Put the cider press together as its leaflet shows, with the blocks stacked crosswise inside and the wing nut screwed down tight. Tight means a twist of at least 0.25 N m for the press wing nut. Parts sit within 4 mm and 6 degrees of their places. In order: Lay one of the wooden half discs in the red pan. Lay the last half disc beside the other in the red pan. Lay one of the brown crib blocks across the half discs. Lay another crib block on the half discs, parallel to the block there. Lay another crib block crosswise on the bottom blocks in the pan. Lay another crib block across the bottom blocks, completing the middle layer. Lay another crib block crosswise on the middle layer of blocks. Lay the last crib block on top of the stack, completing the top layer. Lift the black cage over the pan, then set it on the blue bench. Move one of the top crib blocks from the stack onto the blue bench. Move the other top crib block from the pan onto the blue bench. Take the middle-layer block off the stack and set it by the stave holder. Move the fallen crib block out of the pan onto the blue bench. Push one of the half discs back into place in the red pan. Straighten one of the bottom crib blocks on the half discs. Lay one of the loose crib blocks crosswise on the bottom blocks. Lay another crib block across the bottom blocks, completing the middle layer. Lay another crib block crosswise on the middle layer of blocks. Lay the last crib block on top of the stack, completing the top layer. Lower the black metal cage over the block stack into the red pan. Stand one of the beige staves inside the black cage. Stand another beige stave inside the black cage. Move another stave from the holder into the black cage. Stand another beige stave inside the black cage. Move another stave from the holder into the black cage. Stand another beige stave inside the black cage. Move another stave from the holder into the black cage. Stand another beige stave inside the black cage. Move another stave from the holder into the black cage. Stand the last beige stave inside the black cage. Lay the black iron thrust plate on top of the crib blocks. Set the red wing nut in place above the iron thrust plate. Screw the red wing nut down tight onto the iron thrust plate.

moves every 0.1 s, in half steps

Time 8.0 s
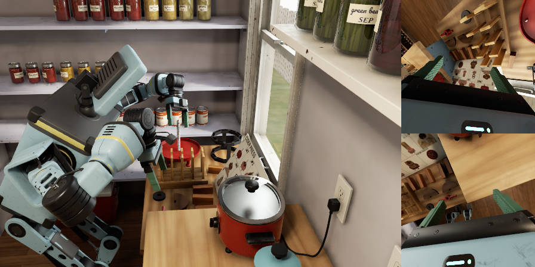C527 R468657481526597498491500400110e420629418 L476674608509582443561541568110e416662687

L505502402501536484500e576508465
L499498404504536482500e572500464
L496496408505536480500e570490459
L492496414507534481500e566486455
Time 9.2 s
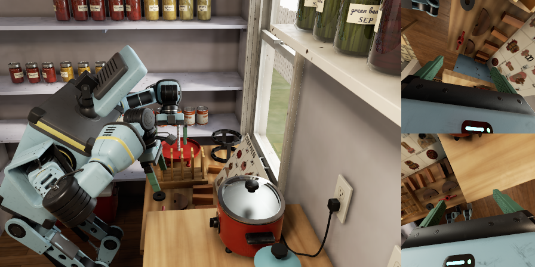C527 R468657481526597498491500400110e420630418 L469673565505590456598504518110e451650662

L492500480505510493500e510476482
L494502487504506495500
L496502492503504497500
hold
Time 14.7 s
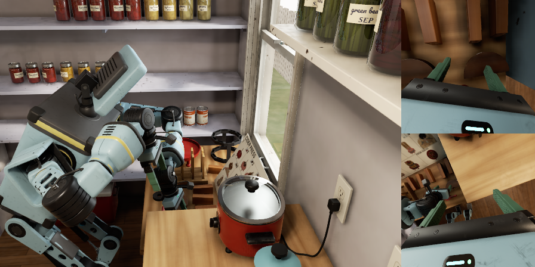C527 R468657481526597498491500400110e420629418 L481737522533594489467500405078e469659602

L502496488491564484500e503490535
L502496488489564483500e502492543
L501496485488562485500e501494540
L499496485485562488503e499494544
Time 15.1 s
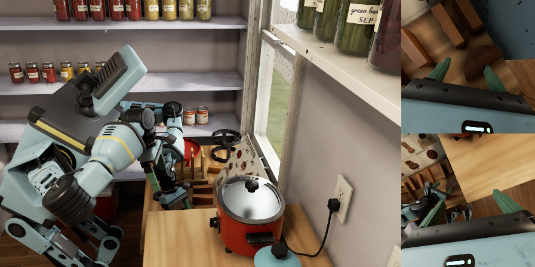C527 R468657481526597498491500400110e420629418 L481736520533588465428500431078e469657610

L498496487484564490500e499488540
L498494489482564490500e498484535
L496494488484558492500
L493494489484550497500
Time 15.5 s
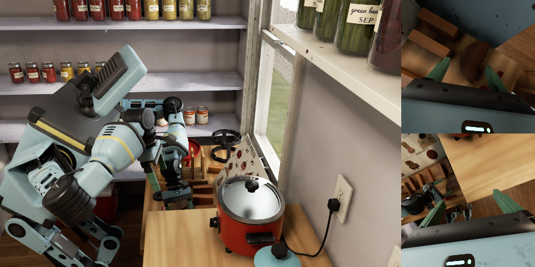C527 R468657481526597498491500400110e420629418 L480735517518580443404500471081e469653617

L496496492488536498500
L499496496492520497503
hold
L500500500500502500500
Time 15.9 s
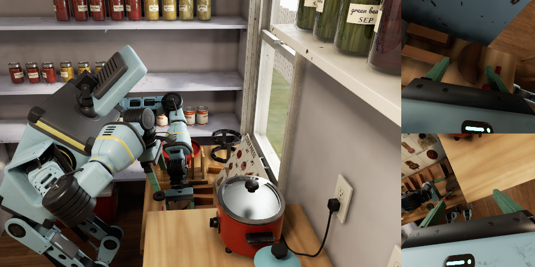C527 R468657481526597498491500400110e420629418 L479734516508577436401500488084e469649616

hold
hold
hold
hold
L496516501500502500500
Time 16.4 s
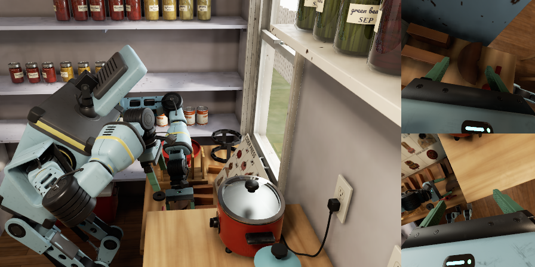C527 R468657481526597498491500400110e420629418 L479734516508577436401500488084e469648616

L494532500499504502500
L496540501
L499536502
L499528502
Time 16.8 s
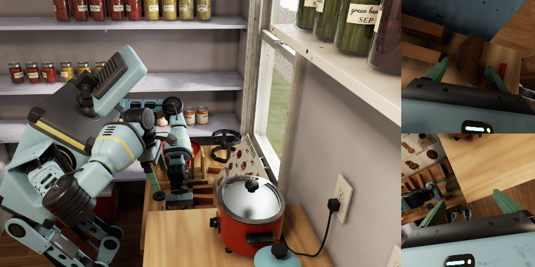C527 R468657481526597498491500400110e420629418 L478742516506577436401499490084e469654614

L500518500
L500510500
hold
hold
hold
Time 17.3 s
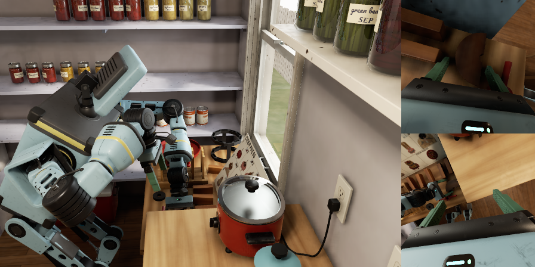C527 R468657481526597498491500400110e420629418 L478744516506577436401499490084e469656614

L500500500500500500460
L500500500500500500460
L500500500500500500460
L500500500500500500473
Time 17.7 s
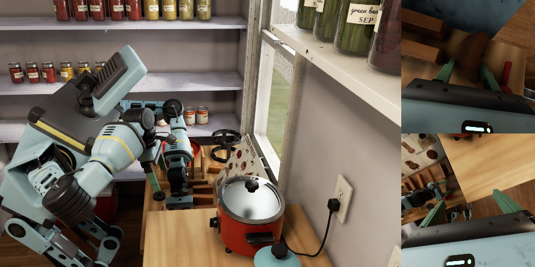C527 R468657481526597498491500400110e420629418 L478744516506577436401499490057e469656614

hold
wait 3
L500498500e501488492
L501498498e501468473
L501498498499500497500e500458470
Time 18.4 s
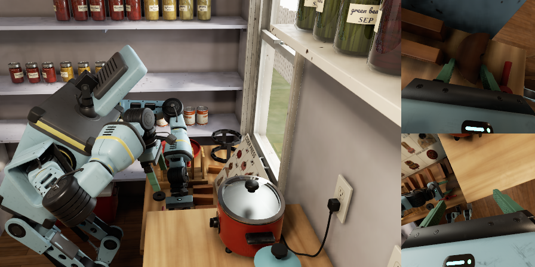C527 R468657481526597498491500400110e420629418 L478744516506577436401499490057e469653612

L503498499e499468472
Le498474480
hold
Le498484487
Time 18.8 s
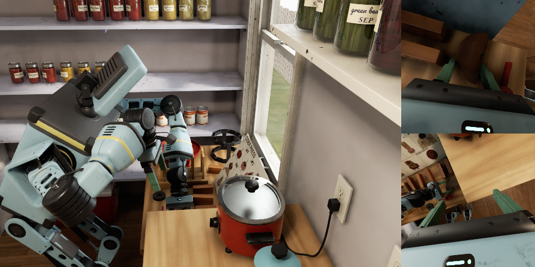C527 R468657481526597498491500400110e420629418 L478744516506576436400500490057e469648607

hold
L501498498e498488487
Le498488487
hold
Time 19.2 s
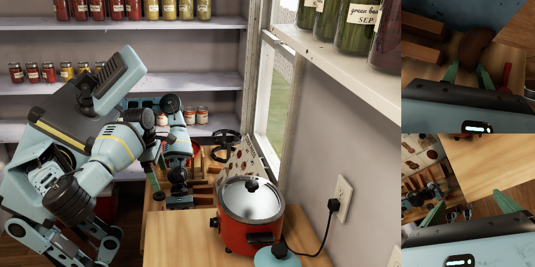C527 R468657481526597498491500400110e420629418 L478744516506577436400500490041e469645604

hold
hold
L500500500500500500540
L500500500500500500540
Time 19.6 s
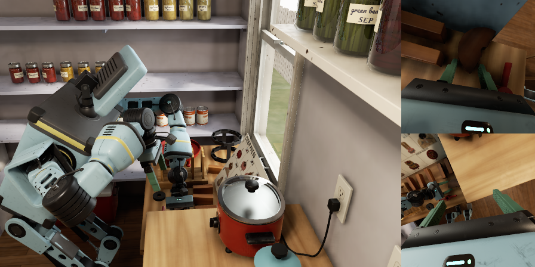C527 R468657481526597498491500400110e420629418 L478744516506577436400500490055e468645604

L500500500500500500536
hold
hold
hold
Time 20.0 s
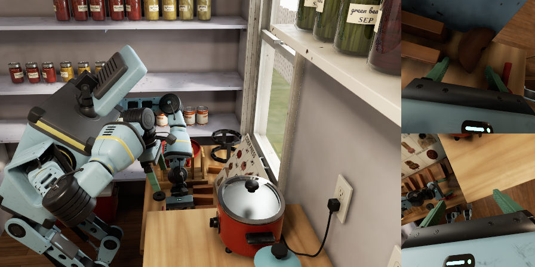C527 R468657481526597498491500400110e420629418 L478744516506577436400500490084e469645604

hold
L500486500
L501470498500502500500
L503462484500516500500
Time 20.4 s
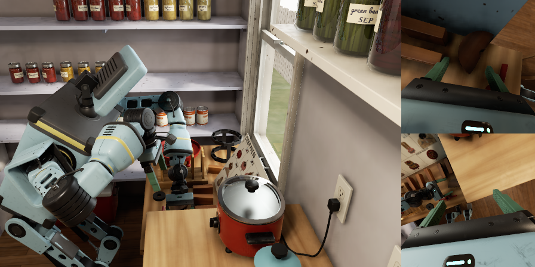C527 R468657481526597498491500400110e420629418 L478740516505577436400500492084e468641604

L504468470500532500500
L507472462498542499500
L507478462498544499500
L505486472500534500500
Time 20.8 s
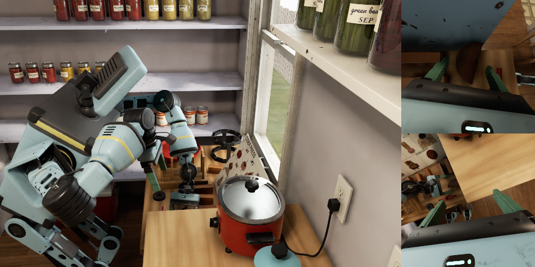C527 R468657481526597498491500400110e420629418 L480735509486576437402500522084e465635592

L501492484500520500500e496504482
L500496494500508500500e500504500
L501500498500502500500
hold
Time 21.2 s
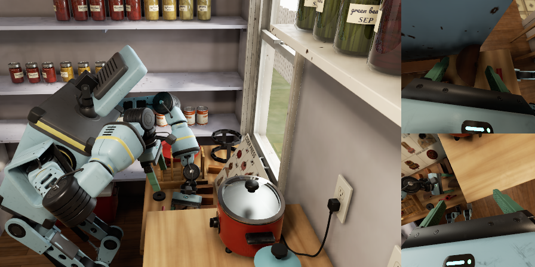C527 R468657481526597498491500400110e420629418 L480734508482577438404500528084e465636589

hold
L499520502
L500538506e512540513
L502546507e512548515
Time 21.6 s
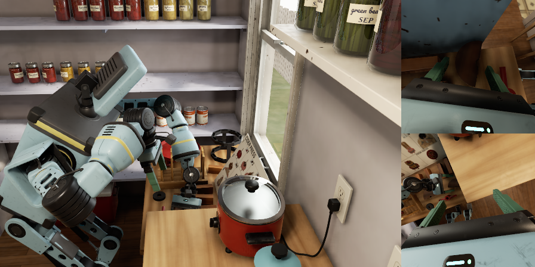C527 R468657481526597498491500400110e420629418 L480740508482577438404500528084e466640590

L503542503e509546510
L500532500e504532506
L500518500e504524506
L502508501e501508504
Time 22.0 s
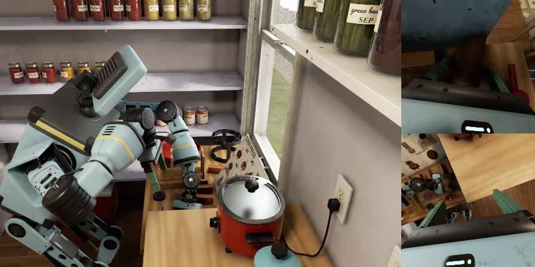C527 R468657481526597498491500400110e420629418 L480746508482576438404500528084e467647592

hold
L500500500
hold
L498500499500502500469
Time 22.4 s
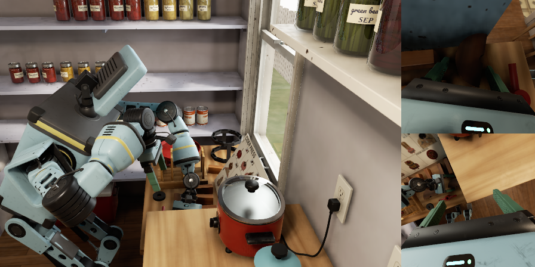C527 R468657481526597498491500400110e420629418 L480746508482576438404500528084e467648592

hold
hold
hold
hold
hold
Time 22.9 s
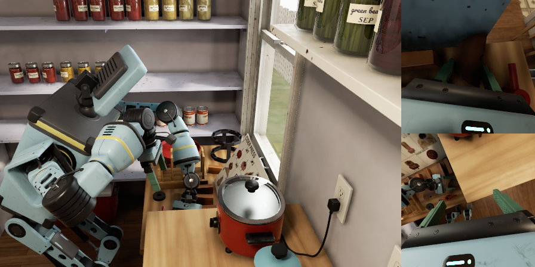C527 R468657481526597498491500400110e420629418 L480746508482576438404500528061e467648592

L502480501500498500500
L502460501500498500490
L501448504
L499446510
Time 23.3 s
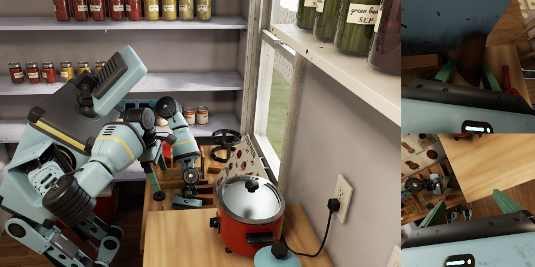C527 R468657481526597498491500400110e420629418 L480739509482577438404500527060e467642593

L499444516
L495444520
L495444521
L495442521
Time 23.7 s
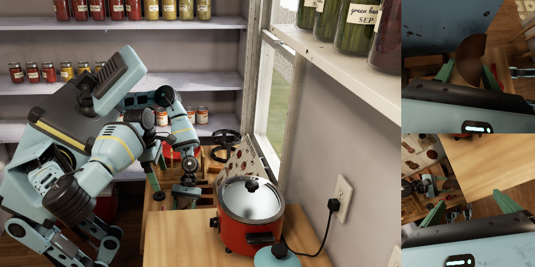C527 R468657481526597498491500400110e420629418 L480727513483577438404500527060e465631598

L495442521
L495444521
L495444521497500501500
L495442521e489470543
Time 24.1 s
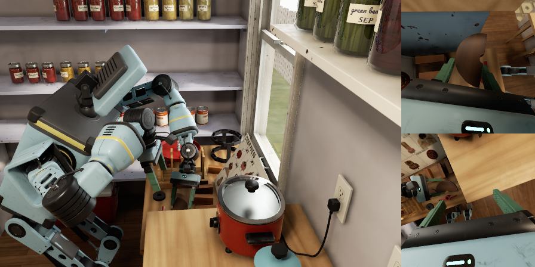C527 R468657481526597498491500400110e420629418 L479715518483576438404500527060e462621604

L493432525500508500500e489474551
L492426535500516500500e489480562
L494450566500522500500e494500585
L494480595499526502500e500530604
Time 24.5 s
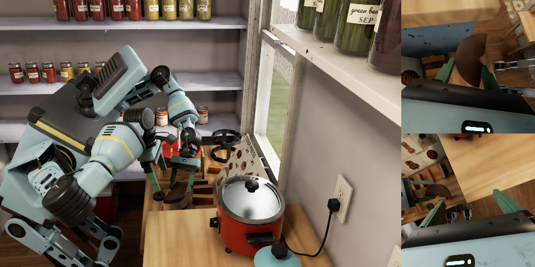C527 R468657481526597498491500400110e420629418 L478701527477577440407501537060e460617618

L495498613499528502500e499550612
L494502614500528500500e492556609
L494504614500526500500e483556602
L492504614501526503500
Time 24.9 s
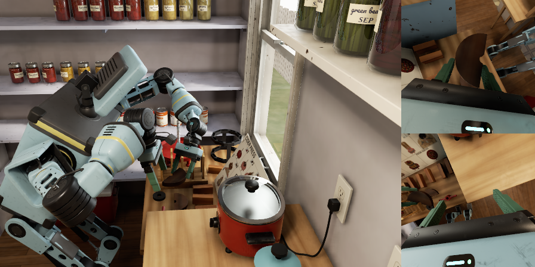C527 R469657481526597498491500400110e420629418 L477701548467577445415501552060e458628642

L494502614500528500500
L495500613500528500500
L493502612500528500500e471530560
L493502612499528502500
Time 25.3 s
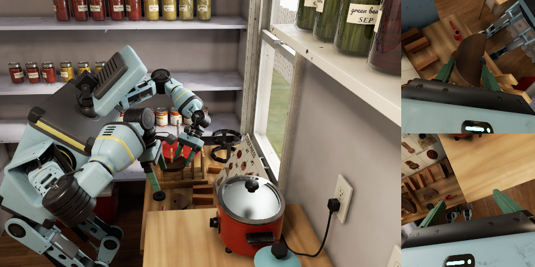C527 R468657481526597498491500400110e420629418 L477701575456577454428501570060e452634656

L494502614499528502500
L495502613500528500500e472510537
L495502613500528500500e474506531
L497500613500528500500e476506527
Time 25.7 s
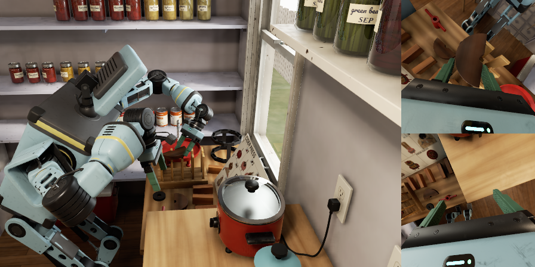C527 R468657481526597498491500400110e420629418 L476701597448577462442500581060e446637665

L496502615500528500500e476506526
L496502615500528500500
L497502613500530500500
L495508611500530500500
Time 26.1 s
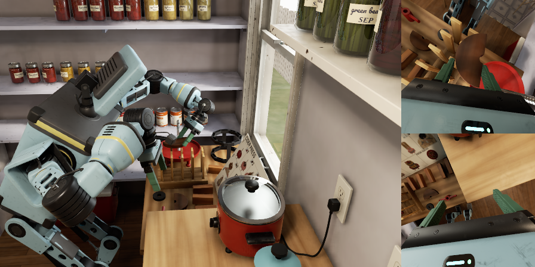C527 R468657481526597498491500400110e420629418 L476701625441577475461500592060e441639671

L497532599500532500500e495514507
L497560582500534500500e508516496
L499586552500534500500e518530490
Re500500500 L498598529502528501500e521548488
